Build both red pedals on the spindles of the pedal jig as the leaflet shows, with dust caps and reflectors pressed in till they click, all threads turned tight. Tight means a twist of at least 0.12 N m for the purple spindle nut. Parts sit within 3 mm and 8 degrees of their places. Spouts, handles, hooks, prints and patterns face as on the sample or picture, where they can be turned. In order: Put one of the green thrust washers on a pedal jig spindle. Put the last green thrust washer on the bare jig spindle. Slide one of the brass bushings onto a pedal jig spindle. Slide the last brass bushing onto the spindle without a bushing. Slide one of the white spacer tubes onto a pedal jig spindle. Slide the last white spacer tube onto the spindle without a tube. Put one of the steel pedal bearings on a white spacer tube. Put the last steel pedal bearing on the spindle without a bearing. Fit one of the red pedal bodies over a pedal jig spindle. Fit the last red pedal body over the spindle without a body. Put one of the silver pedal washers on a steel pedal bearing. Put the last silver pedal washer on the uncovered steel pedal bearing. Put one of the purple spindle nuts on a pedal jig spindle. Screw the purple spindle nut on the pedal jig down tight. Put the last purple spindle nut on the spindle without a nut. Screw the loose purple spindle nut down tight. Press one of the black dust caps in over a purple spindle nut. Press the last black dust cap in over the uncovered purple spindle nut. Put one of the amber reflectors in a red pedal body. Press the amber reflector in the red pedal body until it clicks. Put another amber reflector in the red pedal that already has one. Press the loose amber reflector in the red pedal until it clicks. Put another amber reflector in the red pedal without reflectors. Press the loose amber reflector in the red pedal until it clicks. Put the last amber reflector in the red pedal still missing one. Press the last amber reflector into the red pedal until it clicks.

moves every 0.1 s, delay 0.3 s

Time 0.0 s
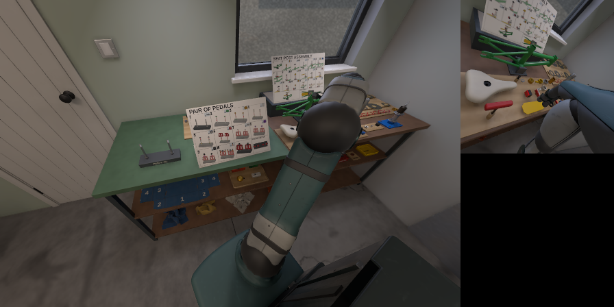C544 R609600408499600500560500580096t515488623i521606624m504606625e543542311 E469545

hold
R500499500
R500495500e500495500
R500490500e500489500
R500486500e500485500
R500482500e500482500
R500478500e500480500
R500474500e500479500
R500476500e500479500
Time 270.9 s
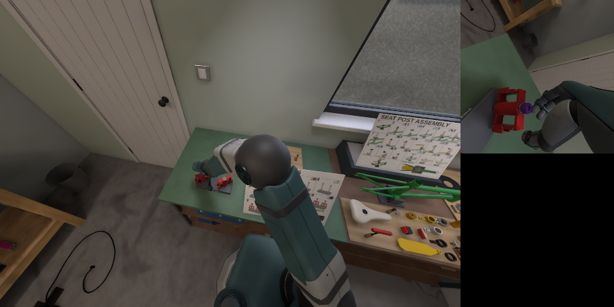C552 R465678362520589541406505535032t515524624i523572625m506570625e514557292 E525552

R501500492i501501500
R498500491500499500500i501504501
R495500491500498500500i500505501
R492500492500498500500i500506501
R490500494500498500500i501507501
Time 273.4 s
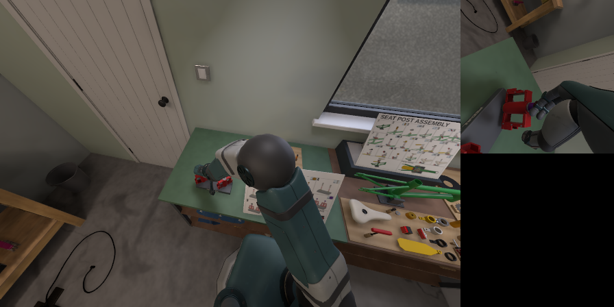C552 R466679357519589541406505533028t515524624i523564624m506570625e514556290 E525552

R492501504i501511502
R494500508i501512502
R498500512500501500500i501512502
R503501512500502500500i500501500
R507500509500502500500i500496500
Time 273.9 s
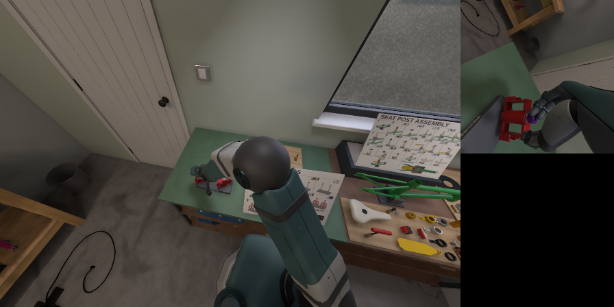C552 R462679357518589542405505531030t515524624i524568625m506570625e513556290 E525552

R509499507500502500500i499494499
R510500505500502500500i499492499
R511500503500502500500i499490499
R511500499i499489499
R509500495
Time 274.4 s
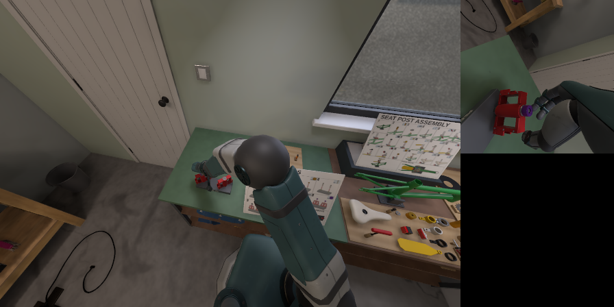C552 R464679362520589541406505534034t515524624i525576626m506570625e513558292 E525552

R505500492i500493498
R501500491500499500500i500499499
R497500490i500503500
R495500490500498500500i500505501
R492500492500498500500i501505501
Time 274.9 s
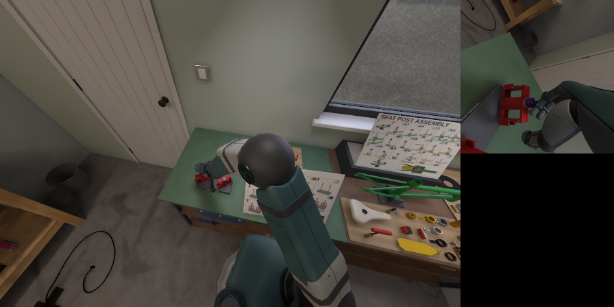C552 R468679360520589541407505535028t515524624i523564624m506570625e515556292 E525552

R490500495500498500500i501506501
R490501498500498500500i501507502
R490501501i501508502
R492501504500499500500i502510502
R494501508i502511502
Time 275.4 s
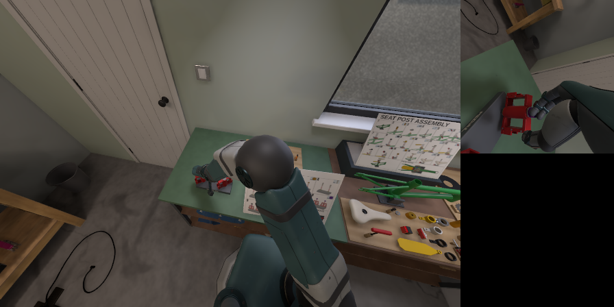C552 R464679356519589542405505532028t515524624i523564624m506570625e514556290 E525552

R499501512500501500500i501512502
R504500512500502500500i500502500
R507499509500502500500i499496499
R508500507500502500500i499493499
R510501505500502500500i498492499
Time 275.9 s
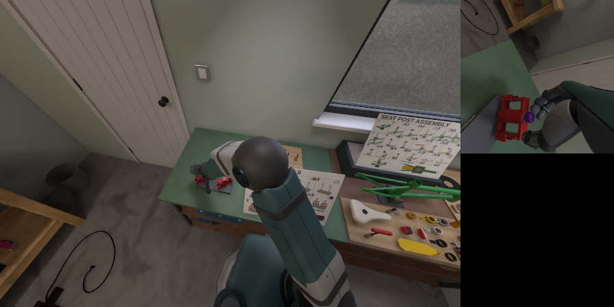C552 R462679359519589541405506532034t515524624i525575626m506570625e512557291 E525552

R512500503500502500500i498490499
R511500499i499489499
R508500496500501500500i500490499
R505500496i500494499
hold
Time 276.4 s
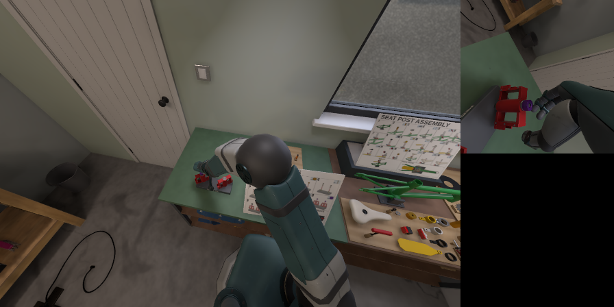C552 R466679362520589541407505535032t515524624i523572626m506570625e514557292 E525552

R500500500i500502500
Ri501505500
R500500499i501505501
R500500496
R499500492500499500500i501504501
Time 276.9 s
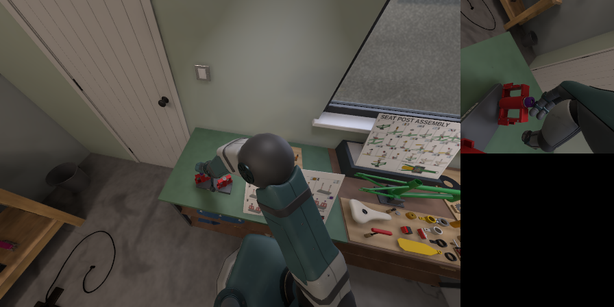C552 R468679361521589541407505536029t515524624i523565625m506570625e515557292 E525552

R497500490500498500500i501504501
R494501490500498500500i501505501
R491501491500497500500i501506501
R489501493i501508501
R489501497500498500500i502509501
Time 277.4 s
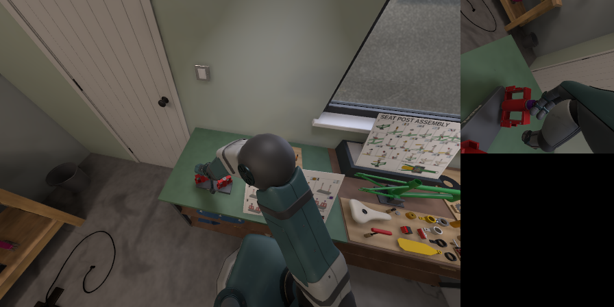C552 R467679358520589541406505534029t515524624i523566625m506570625e515556291 E525552

R490501500i502511502
R491501505500499500500i502512502
R494500509i501511502
R498500510500501500500i500502500
R500500509i499496499
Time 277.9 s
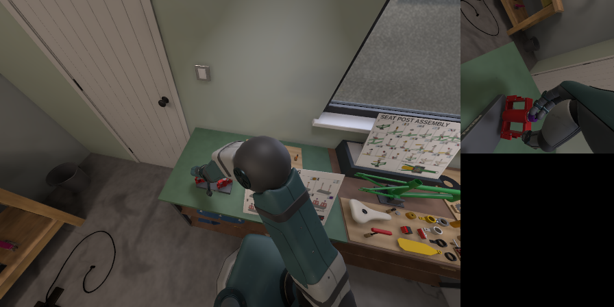C552 R462679356518589542405505531030t515524624i524568625m506570625e513556290 E525552

R501500506i499494499
Ri499495500
R500499500500500500500i499496500
Ri499496500
R502500500i499496499
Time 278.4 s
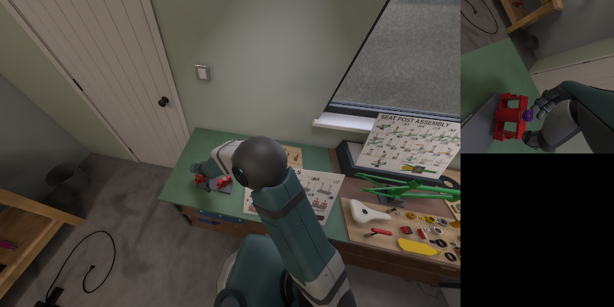C552 R461679360519589542405505532032t515524624i524572625m506570625e512558292 E525552

R506500503500501500500i500495499
R510500505500502500500
R512500505500503500500i499493499
R513500502
R512500498i499491498
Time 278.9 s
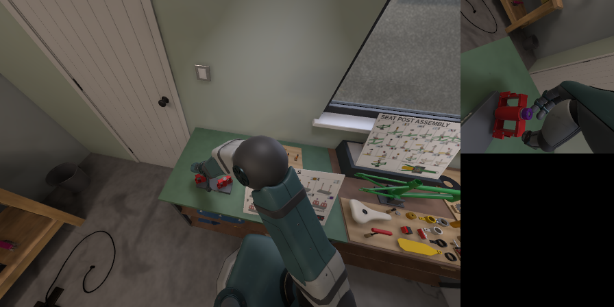C552 R463679361519589542406505533033t515524624i524573626m506570625e513558292 E525552

R509500495i500492498
R504501493i500496499
R501500492i500502501
R498500491500499500500i500504501
R495500490500498500500i501505501
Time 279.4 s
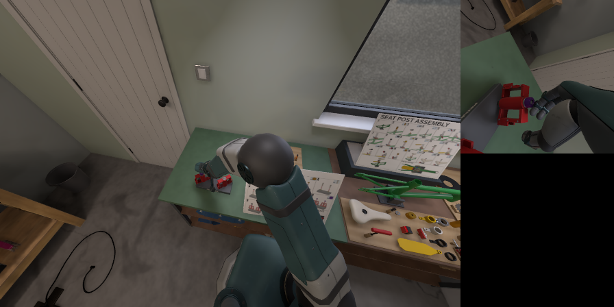C552 R468679361520589541407505535028t515524624i523565624m506570625e515557292 E525552

R491500492500498500500i501505501
R489500494500498500500i501506501
R489500497500498500500i501508501
R490501501i502509502
R492501505i502511502
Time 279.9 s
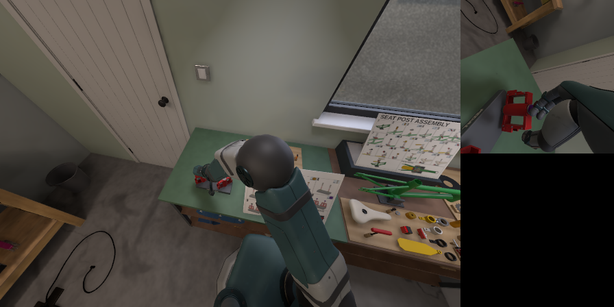C552 R465679357519589542406505533028t515524624i523564624m506570625e514556290 E525552

R494501508i502512503
R498501512500501500500i501512502
R501501511i499500500
R501500506i499495499
hold
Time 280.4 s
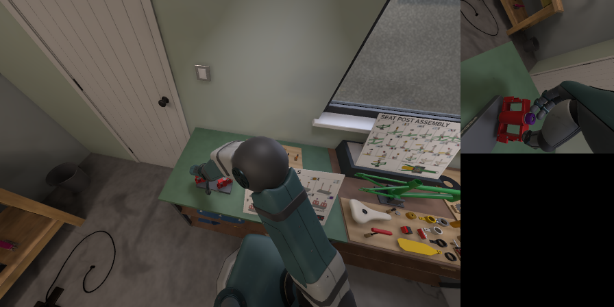C552 R461679358518589542405505531033t515524624i525574626m506570625e512557290 E525552

R500499501500500500500i499495499
hold
R502499500i499496499
R506500502500501500500
R510500505500502500500i500495499
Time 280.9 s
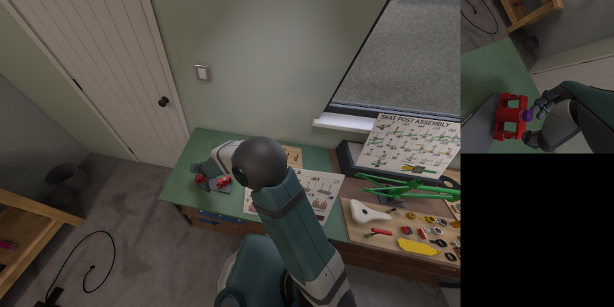C552 R461679360519589542405505532032t515524624i524572626m506570625e512558292 E525552

R512500504500502500500
R513501502500502500500i499492499
R511501498i499491499
R508500495i500491499
R505501492
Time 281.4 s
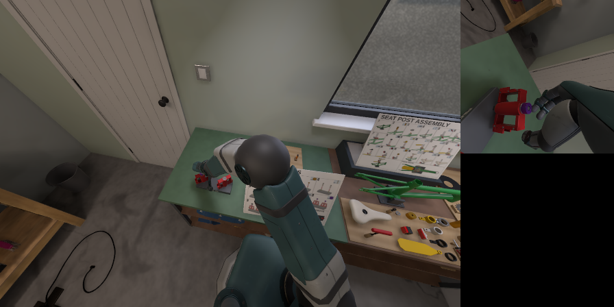C552 R465679362520589541406505534033t515524624i524573626m506570625e514558292 E525552

R502500492i501501500
R498500491500499500500i500505501
R494500491500498500500
R492500492500498500500i500505501
R490500494500498500500i501506501
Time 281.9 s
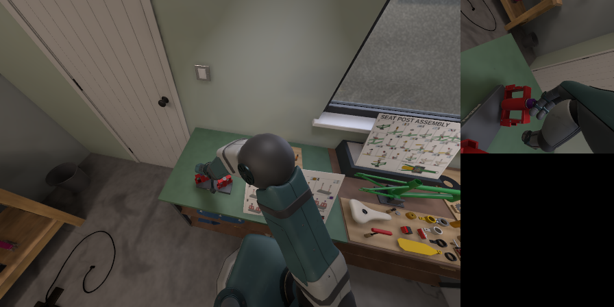C552 R468679359520589541406505535028t515524624i524565625m506570625e515556291 E525552

R489500497500498500500i501508501
R490501500
R492501505i502511502
R494501509i502512502
R498500512500501500500i502513503
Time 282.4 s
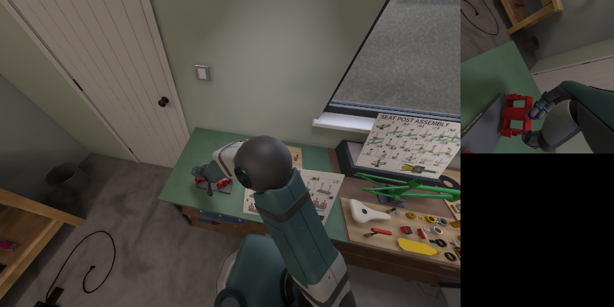C552 R463679356518589542405505531028t515524624i523563624m506570625e513556290 E525552

R503501512i500505501
R507500509500502500500i499497500
R508499508500502500500i499493499
R510500506500502500500i499492499
R512501503500502500500i499490498
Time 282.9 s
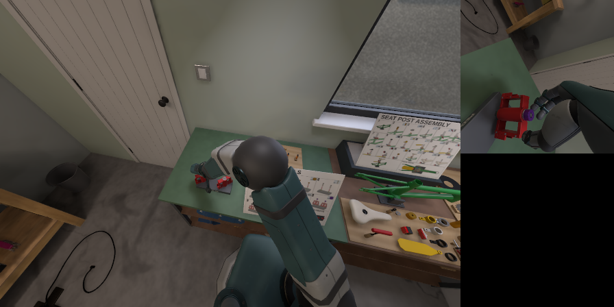C552 R462679360519589541405505532034t515524624i525576626m506570625e512558291 E525552

R511500498i499490498
R508500495i499491498
R504500492
R501500491i500499500
R498500491500499500500i500503501
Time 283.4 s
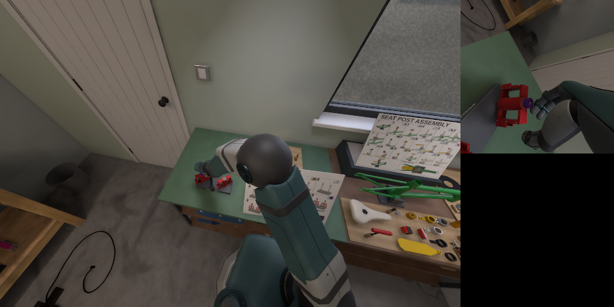C552 R467679362520589541407505535030t515524624i523568625m506570625e514557292 E525552

R495499491500498500500i501504501
R493496495499500501500i501505501
R491494501498502502500i501506501
R487495505497505504500i501506502
R484499506495507506500i501507502
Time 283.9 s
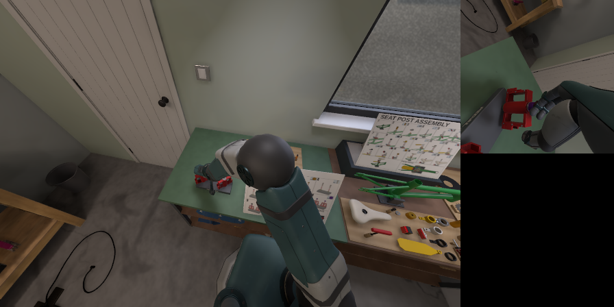C552 R466679357520589541406505534029t515524624i523565624m506570625e514556291 E525552

R485503506495507505500i500501500
R489505504497505504500
R495508501i500498499
R498509500i500499500
R500507500500500500500
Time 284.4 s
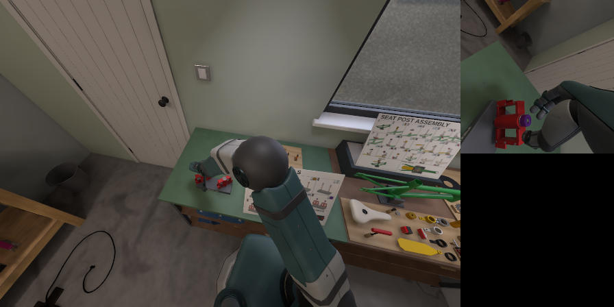C552 R459678359516593532410501543031t515524624i524571626m506570625e513557291 E525552

hold
hold
hold
hold
Rt500504500i500495500m500496500
hold
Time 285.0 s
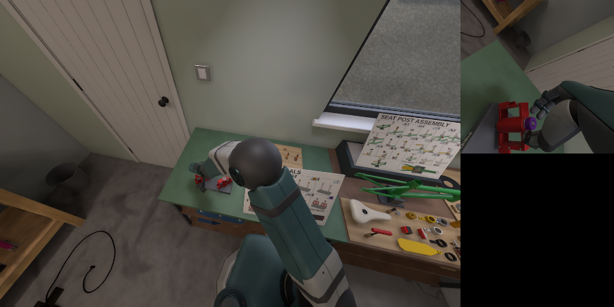C552 R458682360515594532410500544031t515524624i524570625m506570625e511560293 E525552

Ri500494500m500496500
Rt500503501i500494500m500496501
Rt500503501i500494500m500496501
Rt500504500i500499500m500495500
Rt500506500m500494500
Rt500501500m500494500
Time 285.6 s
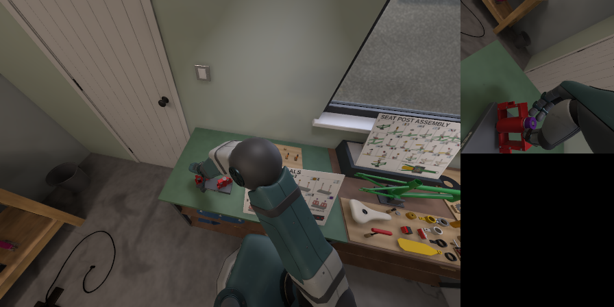C552 R458682360515594532410500544022t515528624i524564626m506565625e511560293 E525552

Rm500495500
Rt501507498i499496499m500498498
Rt501517494i499492497m500495496
Ri499492497m500495496
Rt501516495i499493498m500494497
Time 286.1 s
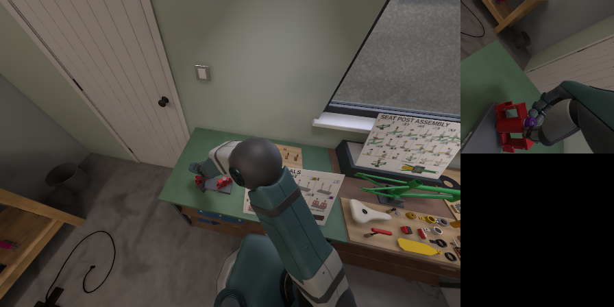C552 R458681360515594532410500544016t515530625i524562626m506559626e511560293 E525552

Rt502518495i498492498m500493497
Rt502520493i498491497m500491496
Rt502522492i498490497m499490496
Rt502525490i498489496m499489495
R499499500499501500500
R499499501496505502500
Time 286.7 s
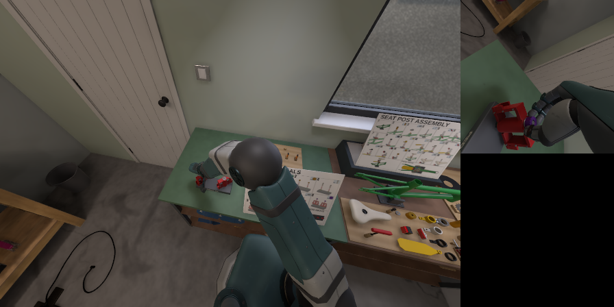C552 R458682360515594532410500544012t515533624i524560625m506559625e511560293 E525552

R499498502492511505500
R500498503490516507500
R500498504488520509500
R501498504487524512500
R502498504487527514500t506524491
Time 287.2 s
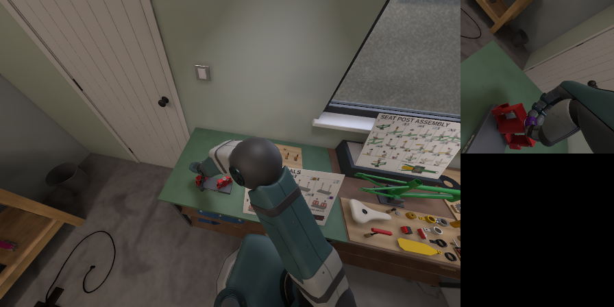C552 R458682359515596524414500551011t514533624i524559625m506558625e511560293 E525552

R503499504488529516500
R504499503490529517500
R504499502492525517500t509524491
R503500501494522516500
R502500501496518514500
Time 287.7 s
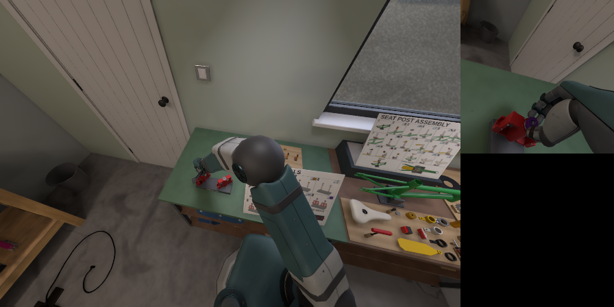C552 R459682360496600498445500584010t511533624i524559625m506558625e513561295 E525552

R502500500497514511500t513524491
R501500501498508507500
hold
Rt515523491i498490496
hold
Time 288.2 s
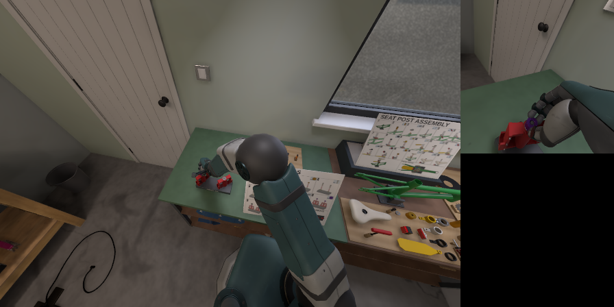C552 R459681360468594494480500598009t508534623i524559625m506559625e514560295 E525552

Rt512518494i498492497m500491496
Rt504506499i499497499m500497499
Rt500499500i500501500m500501500
Rt500497500i500503500m500504500
R499500500t500495500i500505500m500506500
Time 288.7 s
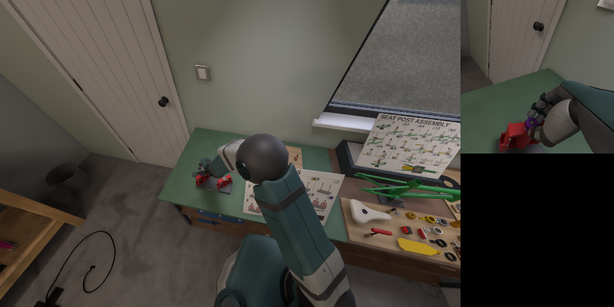C552 R459681360466594494482500598009t509534623i524559625m506559625e514560296 E525552

Rt504493500i500509500m500509500
Rt507493500i499506500
Rt506497500m500504500
R500500500500499499500t504500501
R499499500501494494500
R498497500503487489500
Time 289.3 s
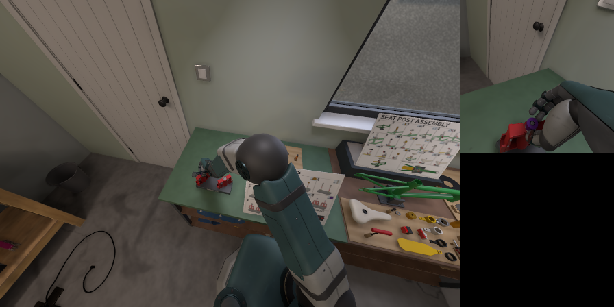C552 R459681360466594494482500598026t511526624i524567625m506567625e514560296 E525552

R497497500505480485500
R496498500507475482500
R496500498510471481500
R496500497513468481500
R496500497515469483500
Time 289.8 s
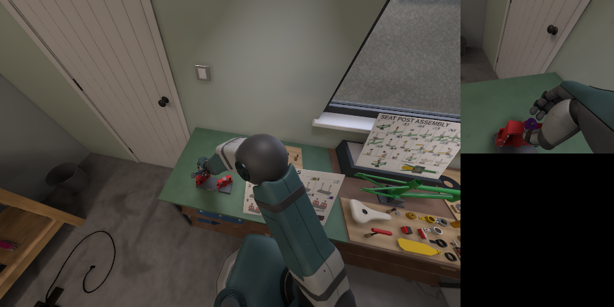C552 R459681360481598493464500593027t515526625i524567625m506568625e514560295 E525552

R497500496515472486500
R499501496513477489500
R499502497511483492500
R500502498507491496500
hold
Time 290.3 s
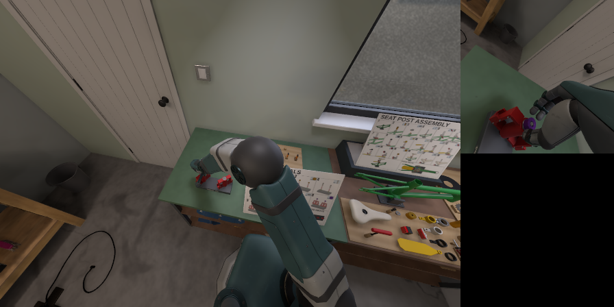C552 R458681360512598517420500560026t515526625i524567625m506568625e512560293 E525552

hold
R500500500500500500500t500506500i500497501m500496501
hold
Ri500496500m500495500
R500499500t500500499i500494500m500494500
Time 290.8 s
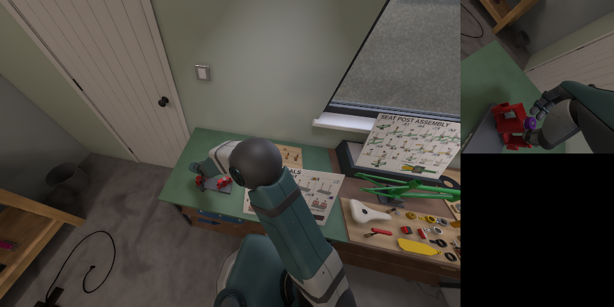C552 R458681360515594530411500546026t515526625i524567625m506568625e511560293 E525552

Ri500494500m500494500
Ri500494500m500494500
Ri500493499m500494499
Rt501504500i500497499m500497499
Rt502515496i499493497m500494496
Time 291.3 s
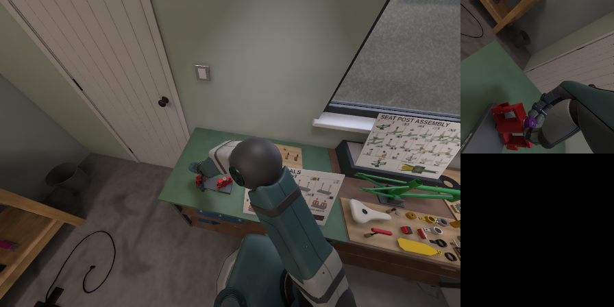C552 R458681360515594530411500546017t515529624i524560626m506560626e511560293 E525552

Rt503525491i498489495m499490494
Rt503527490i497487495m499488494
Ri497487495m499487494
Rt502525491i497486495
hold
Rt502525490m500489494
R500500500499501500500
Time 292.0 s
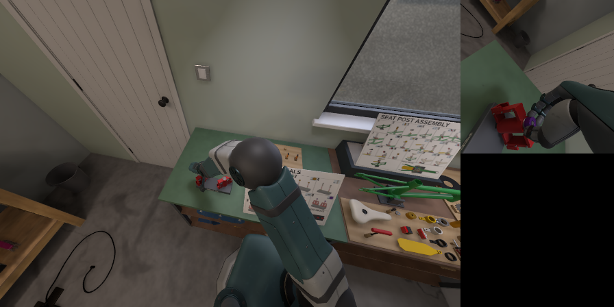C552 R458681360515594530411500546011t516531624i524558625m506556625e511560293 E525552

R500500500496505502500
R500499501493510505500
R500499502490515507500
R501499502488519509500
R502499503488522511500
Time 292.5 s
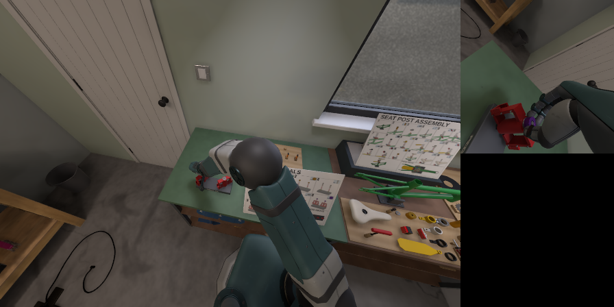C552 R458681360515596525414500551011t516531624i525557625m506557625e511560293 E525552

R502499503488525513500
R503499502488527515500
R504500502490527516500t508525490i496489495
R504500501492524516500
R504500501494520514500t512525491m499487494
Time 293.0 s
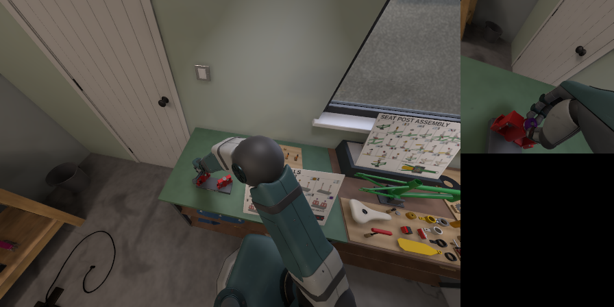C552 R458681360499600500441500581010t510532623i525555625m507557625e512561294 E525552

R504501500496516512500
R503501499497513510500t515524491i498488495m498486494
R502501499498508506500
hold
Rt516524491i497487495
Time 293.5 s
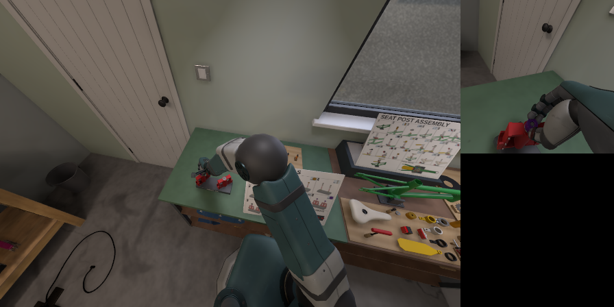C552 R459681360471595493476500597009t507533623i523556625m508558625e514560295 E525552

hold
Rt513518494i497490496m500490495
Rt504506499i499496499m500496499
Rt499499500i500501500m500501500
Rt500497500i500503500m500503500
Rt500495500i500505500m500506500
Rt505490501i500512499m500512500
R500500500t506491501i500510499m500512499
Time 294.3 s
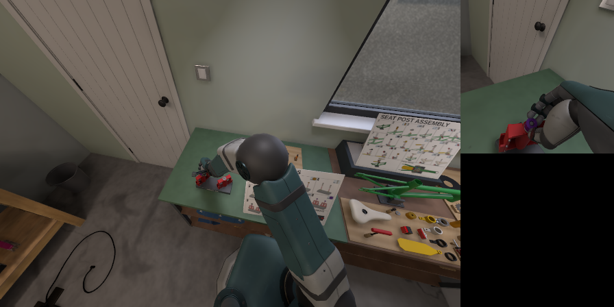C552 R459681360467594493481500598011t507532623i525558626m506558625e514560295 E525552

Rt506496501i500506500m501511500
Rt503500501m501504500
Rm501499501
Rt501502500m500497500
Rt501501500m500497500
